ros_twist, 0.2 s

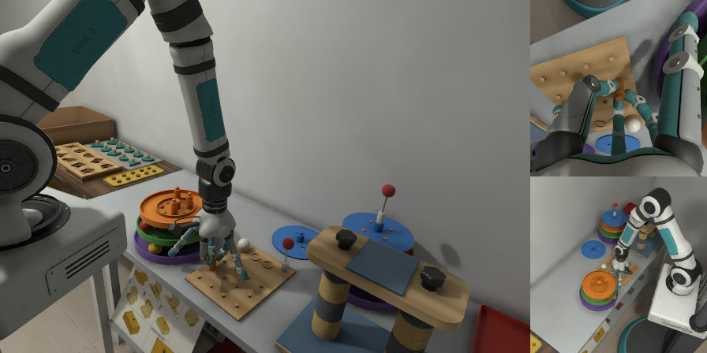R 412 -130 47, 0 0 -100, 100 4 0, 12, tips 0 -13 145, 101 -33 139, 8 12 145, -8 11 145, -102 -33 139. Base. Camera -172 -459 583, 86 31 -40, 37 -92 9

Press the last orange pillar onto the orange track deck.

twist: {linear: {x: 0.001, y: -0.003, z: 0.055}, angular: {x: 0.00, y: 0.00, z: 0.00}}
gripper: {position: 0.000}
thumb: {thumb_x: 0.000, thumb_y: 0.000, thumb_z: 0.000}
index: {index_x: 0.000, index_y: 0.000, index_z: 0.000}
middle: {middle_x: 0.000, middle_y: 0.000, middle_z: 0.000}
ring: {ring_x: 0.000, ring_y: 0.000, ring_z: 0.000}
little: {little_x: 0.000, little_y: 0.000, little_z: 0.000}
cmd_vel: {linear: {x: 0.000, y: 0.000}, angular: {z: 0.00}}
